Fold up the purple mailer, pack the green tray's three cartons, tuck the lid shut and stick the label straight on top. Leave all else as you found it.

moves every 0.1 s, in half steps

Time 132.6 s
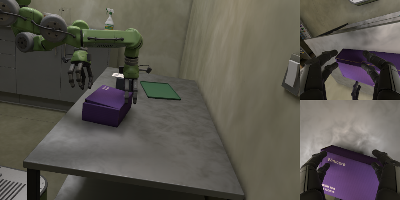C520 R493604537507599511513510401110t518436647i518562647m482564647r482437647e415539507 L440599532518589459534533588058t518537647i518463647m482463647r482537646e361571583

R447454485492508497500t500507500i500488500m500488500r500510500 L505468593529524477500t500488500i500512500m500512500r500488500
R428464479493510495500t500506500i500488500m500488500r500511500 L506466599533524476500t500488500i500512500m500513500r500488500
R419474474493512495500t500505500i500488500m500488500r500511500 L506468596535526474500t500496499i500505499m500505499r500495499
R417480472492512497500t500506500i500488500m500488500r500511500 L506474583536528472500t500498500i500501500r500499500
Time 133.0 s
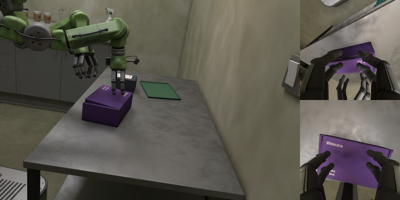C520 R479597532512599505506505400088t518444647i518548646m482550647r482450647e402549504 L442592553529592475554506584036t518526647i518474646m482474647r482526646e357567584

R421486474490512499500t500507500i500488500m500488500r500511500 L505482571536528470500t500499500i500501500m500501500r500500501
R424500476492510499500t500508500i500488500m500488500r500511500 L504490553536530468500t500494499i500506499m500507499r500494499
R436518482494508499500t500509500i500488500m500488500r500511500e439518486 L501496538534530468500t500497500i500503500m500503500r500497500e473504507
R457536489496504500500t500509500i500488500m500488500r500512500 L499502524532530466500t500497499i500504499m500503499r500496499e445510517
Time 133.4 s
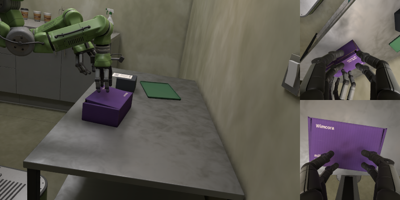C520 R464598528514599500499500400064t518454647i518534647m482536647r482463647e388556501 L444590564546588489568473568029t518523646i518477646m482477646r482523646e348567586

R480544496t500509500i500488500m500488500r500512500e484510496 L498506516533532464500t500501500i500500501m500499500r500500501e437508522
R492538499t500510500i500488500m500488500r500513500 L495510507530532466500
R496526500t500512500i500489500m500488500r500513500 L498510502530530466500
R496520500t500512500i500495500m500495500r500511500 L496512500529530465500m500500501
